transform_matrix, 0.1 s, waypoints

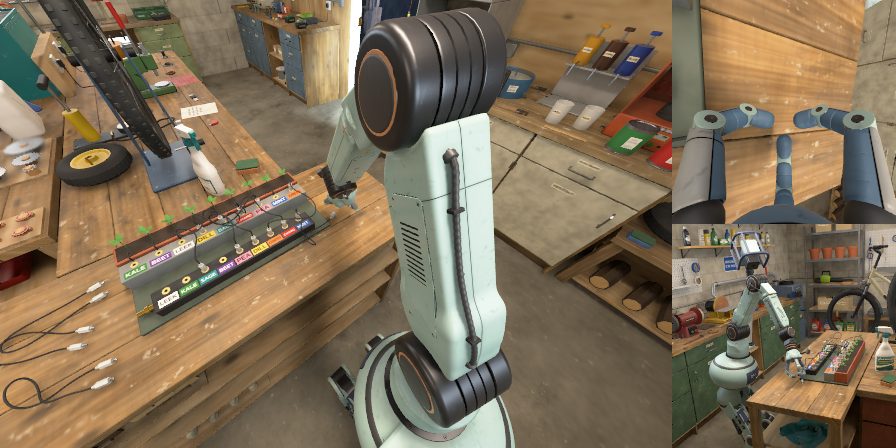R 476 -198 942, 40 -40 -82, -41 -88 23, 25, tips 0 -20 133, 17 10 133, -18 10 132. Base. Camera 34 165 1510, 50 -37 -78, -60 -80 0
matrix: 0.819 -0.409 0.402 0.476 -0.245 -0.883 -0.400 -0.198 0.519 0.229 -0.824 0.942; gripper: 0.025; thumb: 0.000 -0.020 0.133; index: 0.017 0.010 0.133; middle: -0.018 0.010 0.132
base: 0.000 0.000 0.000

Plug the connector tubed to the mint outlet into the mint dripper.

matrix: 0.771 -0.557 0.309 0.471 -0.360 -0.782 -0.509 -0.188 0.525 0.281 -0.803 0.937; thumb: 0.000 -0.019 0.133; index: 0.017 0.011 0.133; middle: -0.018 0.011 0.133
